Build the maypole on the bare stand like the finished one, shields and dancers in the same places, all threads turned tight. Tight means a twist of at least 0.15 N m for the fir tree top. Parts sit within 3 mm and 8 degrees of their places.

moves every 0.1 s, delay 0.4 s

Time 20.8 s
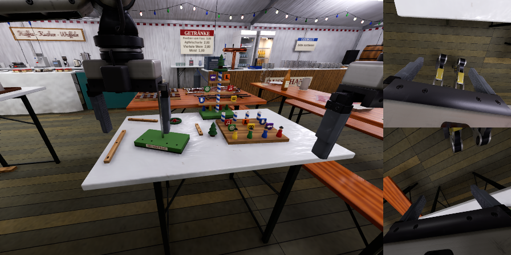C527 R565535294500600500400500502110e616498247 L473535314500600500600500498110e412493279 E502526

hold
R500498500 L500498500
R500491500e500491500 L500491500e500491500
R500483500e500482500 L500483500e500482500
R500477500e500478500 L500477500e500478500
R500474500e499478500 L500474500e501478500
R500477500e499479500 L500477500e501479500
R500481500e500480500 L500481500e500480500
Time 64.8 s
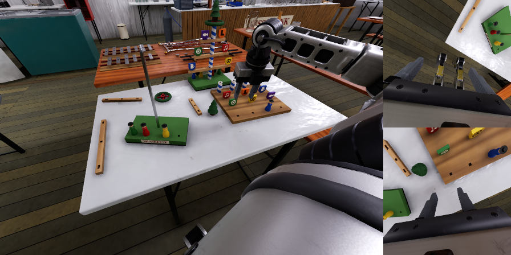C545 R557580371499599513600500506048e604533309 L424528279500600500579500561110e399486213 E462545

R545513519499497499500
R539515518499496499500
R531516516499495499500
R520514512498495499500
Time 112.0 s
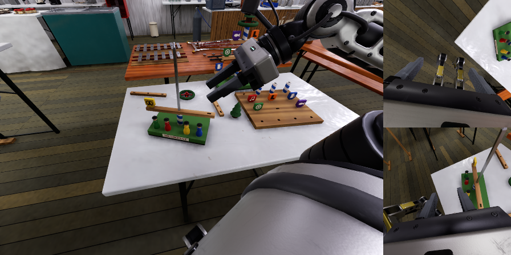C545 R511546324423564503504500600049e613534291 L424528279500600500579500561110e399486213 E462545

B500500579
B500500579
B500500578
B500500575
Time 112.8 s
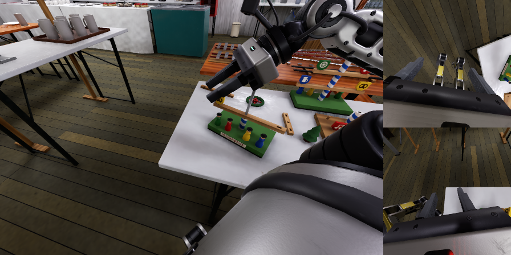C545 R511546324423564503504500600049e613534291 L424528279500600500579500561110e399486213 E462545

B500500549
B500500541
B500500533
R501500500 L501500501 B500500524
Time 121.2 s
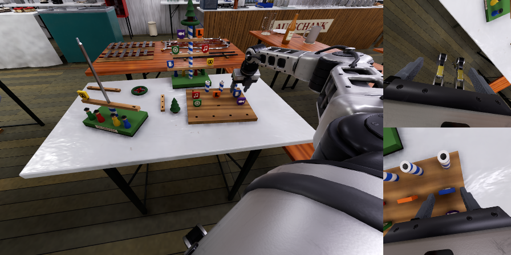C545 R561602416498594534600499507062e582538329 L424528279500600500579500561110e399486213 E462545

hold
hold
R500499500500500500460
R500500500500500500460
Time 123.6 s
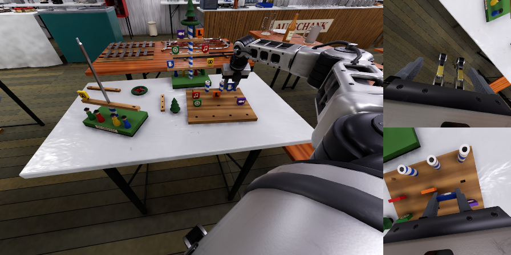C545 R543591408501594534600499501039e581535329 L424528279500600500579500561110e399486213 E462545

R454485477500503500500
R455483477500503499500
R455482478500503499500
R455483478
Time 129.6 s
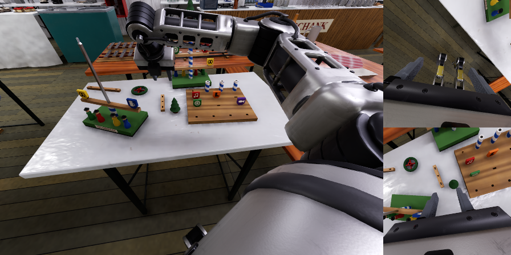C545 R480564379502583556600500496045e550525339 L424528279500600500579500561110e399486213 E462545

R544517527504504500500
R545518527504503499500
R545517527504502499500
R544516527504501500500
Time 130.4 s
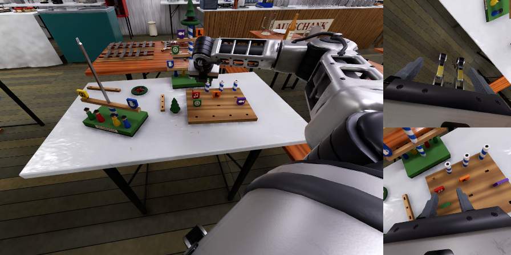C545 R520579403509575565599500486045e577532332 L424528279500600500579500561110e399486213 E462545

R544514527505497499500
R543514525505496500500
R540512522504496500500
R533509519503497500500
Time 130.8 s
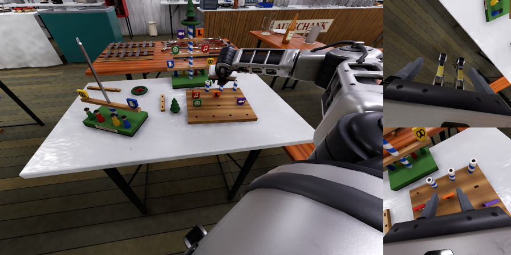C545 R540586415508571570599500489045e586534326 L424528279500600500579500561110e399486213 E462545

R523506514503498500500
R516505510502498500500
R509503506
R504501502
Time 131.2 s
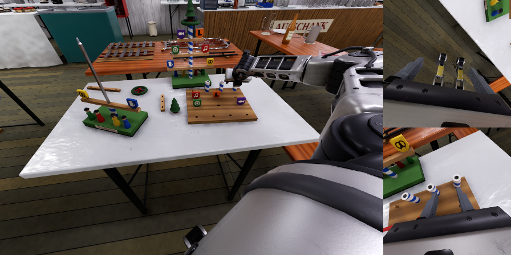C545 R557592425504566575600501494045e589536324 L424528279500600500579500561110e399486213 E462545

R501500500
R501500500
hold
hold
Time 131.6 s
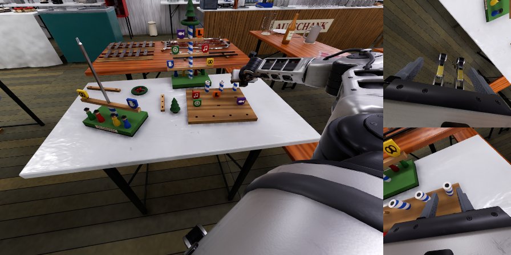C545 R562593428502565576600501496045e590536324 L424528279500600500579500561110e399486213 E462545

hold
R500503504501500499500e496498504
R500507509
R500511514
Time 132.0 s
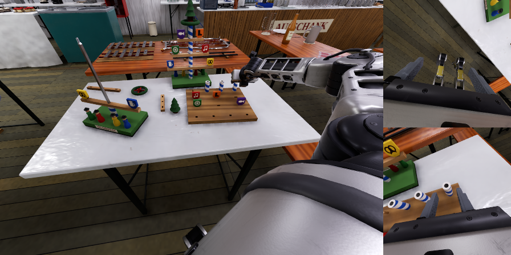C545 R562593428502565576600501496045e590536323 L424528279500600500579500561110e399486213 E462545

R502515516
R502512514
R501508509
R500504506
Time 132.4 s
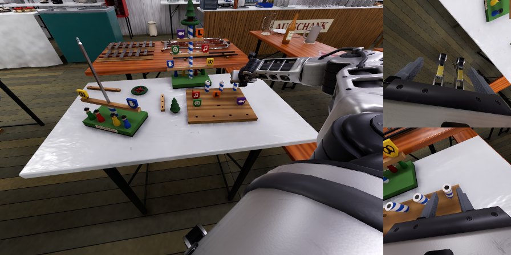C545 R562596432503564577600500496045e586536326 L424528279500600500579500561110e399486213 E462545

R500502503
R500501501500499499500
hold
R500500500500500500500
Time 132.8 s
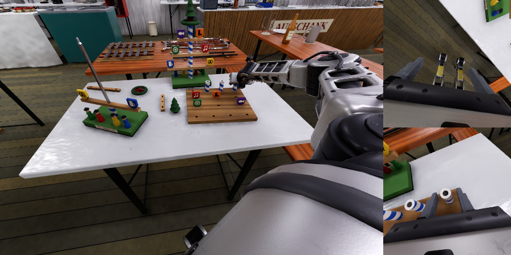C545 R563600436503564577600500496045e580539330 L424528279500600500579500561110e399486213 E462545

R500500500500500500460
R500500500500500500460
R500500500500500500461
hold
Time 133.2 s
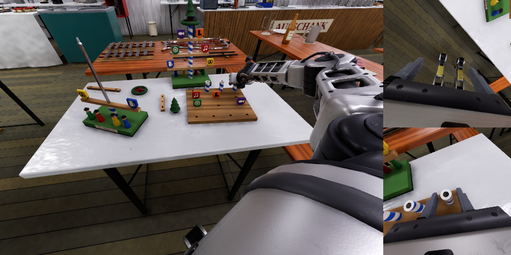C545 R563600437503564577600499497045e580539330 L424528279500600500579500561110e399486213 E462545

hold
hold
R500494500
R500486500
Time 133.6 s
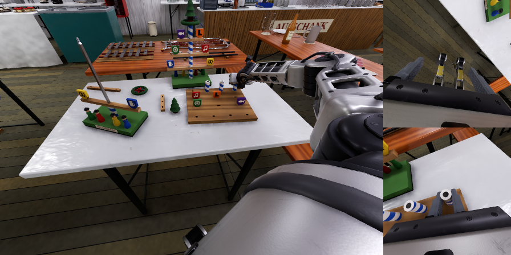C545 R563600437503564577600499497022e580539330 L424528279500600500579500561110e399486213 E462545

R497476498500500501500
R492469496500499501500
R481469491500496500500
R471472486500494500500
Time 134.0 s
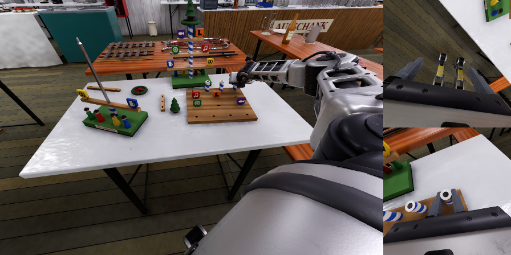C545 R563597436503564577600499497022e581538329 L424528279500600500579500561110e399486213 E462545

R464473483500493500500
R460472482500492500500
R459472481500491500500
R459472481500491500500
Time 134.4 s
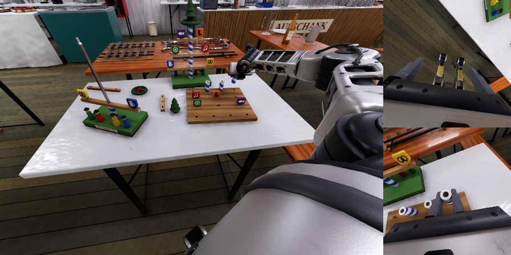C545 R555584433498564577600500502022e586534327 L424528279500600500579500561110e399486213 E462545

R458472482500492500500
R457473483500492500500e492492504
R456474484499491500500e490491506
R456474485499491500500e487492508
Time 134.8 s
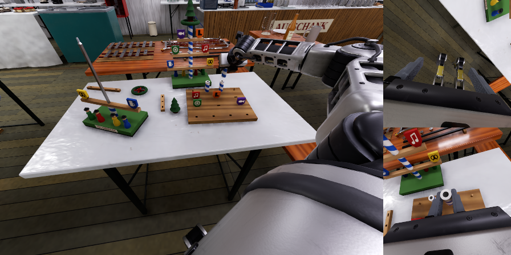C545 R537572424489564576599500515022e587532325 L424528279500600500579500561110e399486213 E462545

R455475486500491500500e483492510
R454475487500491501500
R453476489500491501500
R453476490500491500500
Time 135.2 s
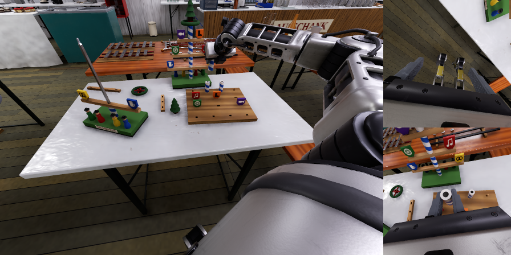C545 R517560417479565573596500528022e583529328 L424528279500600500579500561110e399486213 E462545

R453477491500491500500
R452477491501491500500
R452479490501491500500
R452479489500491500500e469486506
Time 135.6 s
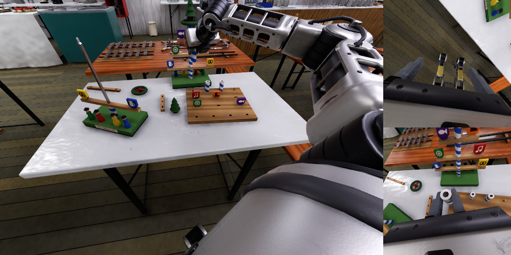C545 R497549411469564570591500541022e573525333 L424528279500600500579500561110e399486213 E462545

R452480487500491501500
R452481484500491501500
R453483482500491500500
R453482481500490500500
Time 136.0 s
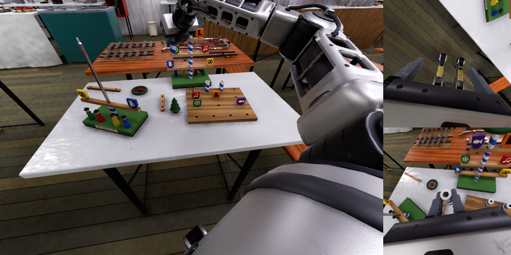C545 R475539407459564565585500553021e559520337 L424528279500600500579500561110e399486213 E462545

R453483480500490500500
R454483479500491500500
R454484478501491500500
R454485477501490500500
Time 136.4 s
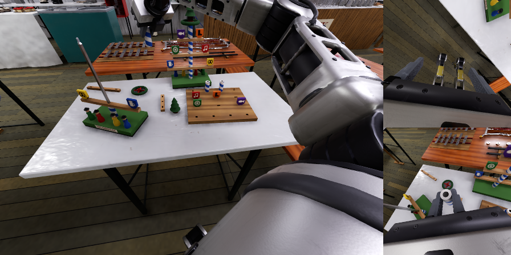C545 R454531399450564558576500565021e544516338 L424528279500600500579500561110e399486213 E462545

R455486476500490500500
R457486476500491500500
R462487478500492501500
R469490482500494501500
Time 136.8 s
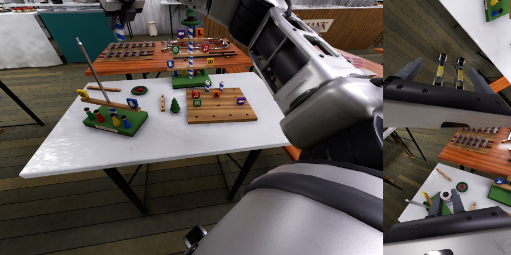C545 R433524389442564551566500575021e528512335 L424528279500600500579500561110e399486213 E462545

R478493488500496500500
R485495492500497500500
R492497495500498500500
R496499498
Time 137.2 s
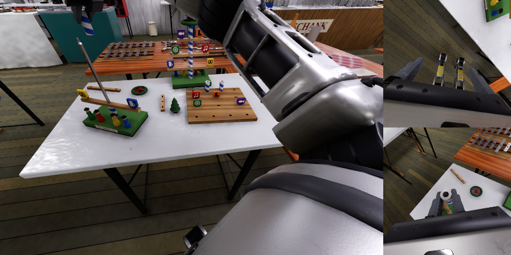C545 R416519380436564543556500583021e513509330 L424528279500600500579500561110e399486213 E462545

hold
hold
hold
hold
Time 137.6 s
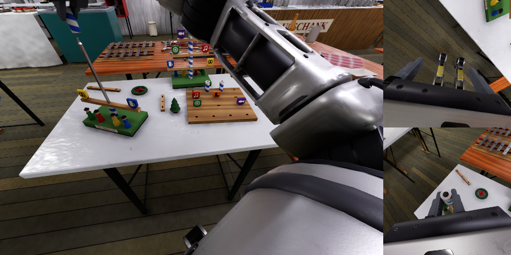C545 R412517377435564541554500584021e508508327 L424528279500600500579500561110e399486213 E462545

R500500500
hold
hold
R502500494
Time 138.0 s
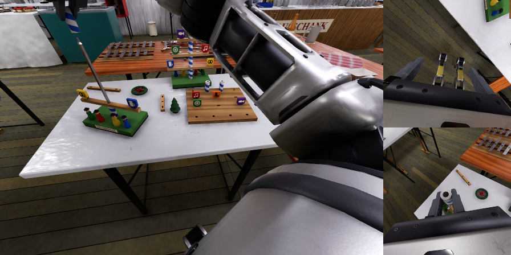C545 R412517377435564541554500584021e508508327 L424528279500600500579500561110e399486213 E462545

R503501490501500500500
R503504491
R502508493
R501512496
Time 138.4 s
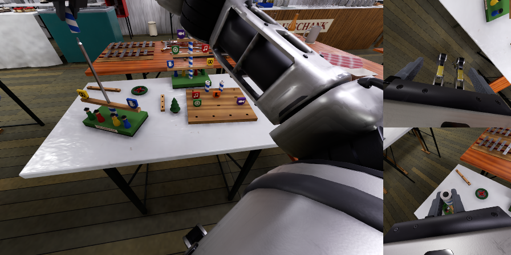C545 R412517376435564541554500584021e509508327 L424528279500600500579500561110e399486213 E462545

R500514499
R500520500
R500528500
R500536501e509513507
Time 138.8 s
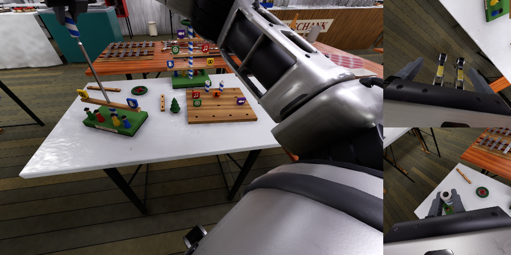C545 R413520373435564542554500584021e513510330 L424528279500600500579500561110e399486213 E462545

R500542500
R500545500
R500546500
R500545500
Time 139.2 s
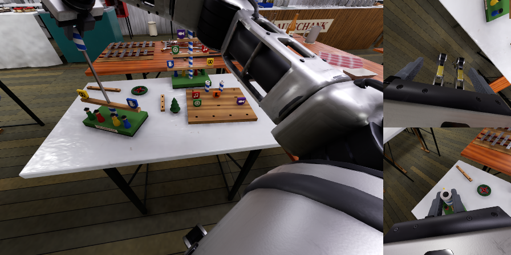C545 R413532373435564542554500584021e516515332 L424528279500600500579500561110e399486213 E462545

R500544500
R500544500
R500544500
R500538500
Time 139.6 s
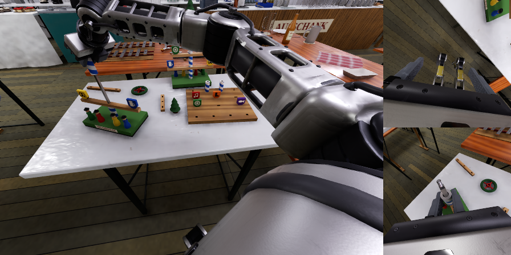C545 R413553373435564542554500584021e519523335 L424528279500600500579500561110e399486213 E462545

R500531500
R500522499
R500514499
R500507500
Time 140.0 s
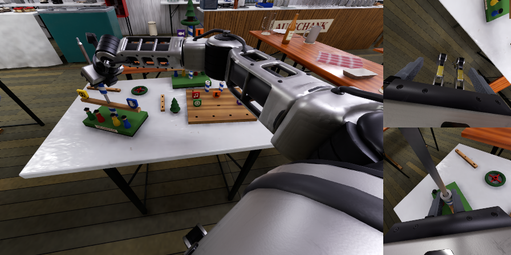C545 R413571373435564542554500584021e519532336 L424528279500600500579500561110e399486213 E462545

R500505500
hold
hold
hold
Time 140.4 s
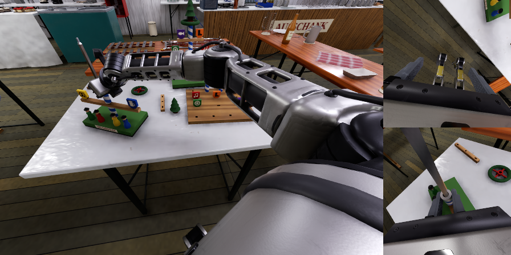C545 R413578373435564542554500584021e519536335 L424528279500600500579500561110e399486213 E462545

R500501500500500500510
hold
hold
hold
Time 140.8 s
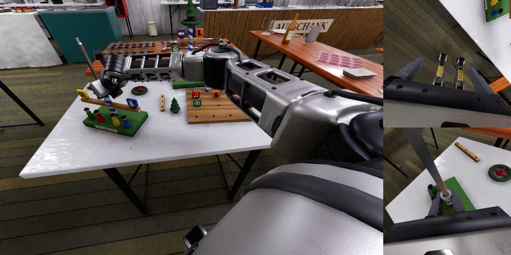C545 R413579373435564542554500584021e519536335 L424528279500600500579500561110e399486213 E462545

hold
hold
R504496497
R510491494
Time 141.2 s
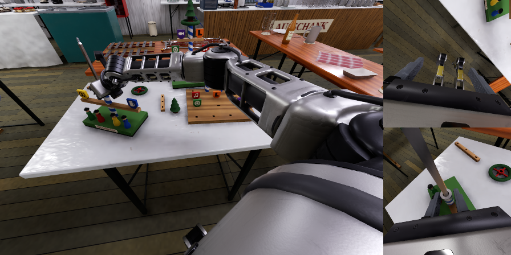C545 R413579373435564542554500584031e519537335 L424528279500600500579500561110e399486213 E462545

R518486492500499500500
R524483492e527487508
R531486499
R537493507500499500500
